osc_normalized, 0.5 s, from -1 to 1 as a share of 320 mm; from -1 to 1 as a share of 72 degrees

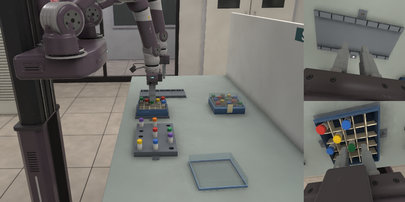R 338 129 81, 0 1 -100, 0 -100 -1, 29. L 387 396 106, -1 -1 -100, 100 -1 -1, 26. Base. Camera 330 -1056 510, 0 94 -35, 100 -1 -1

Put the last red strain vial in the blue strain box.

[0.010, -0.382, 0.021, -0.003, -0.004, 0.001, 0.36, 0.001, -0.001, 0.000, 0.000, 0.000, 0.000, 0.45, 0.000, 0.000, 0.000]
